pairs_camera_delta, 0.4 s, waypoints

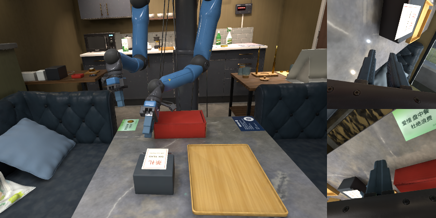R -200 -22 948, 17 98 4, 42 -11 90, 0. L -63 94 793, -14 85 -50, -13 -52 -85, 24. Base. Camera 1226, -5 -93 -37

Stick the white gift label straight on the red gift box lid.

R: position x=+0 y=+0 z=+0 | L: position x=+48 y=+11 z=-42 rotation rx=-13.0 ry=-3.5 rz=-0.4
